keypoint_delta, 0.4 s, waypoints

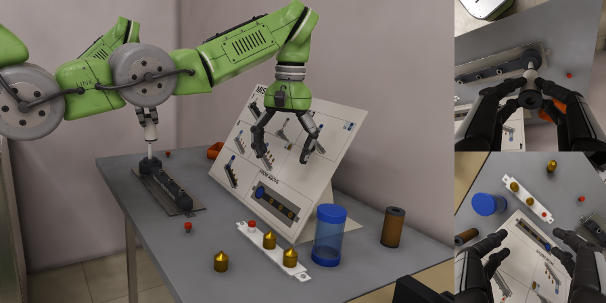R 125 228 736, 0 100 -1, -95 0 32, 74, tips 18 -45 146, 18 45 147, -18 45 147, -18 -45 147. L -223 251 1082, 23 97 4, -19 0 98, 11, tips 19 14 145, 18 -13 145, -18 -12 145, -18 13 145. Base. Camera 418, 1 30 95, 100 -4 0

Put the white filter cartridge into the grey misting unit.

R500500500500500500500500500t500500500i500500500m500500500r500499500 L504509501491502487487502509t499490496i500516493m500516492r500484493 B500500500
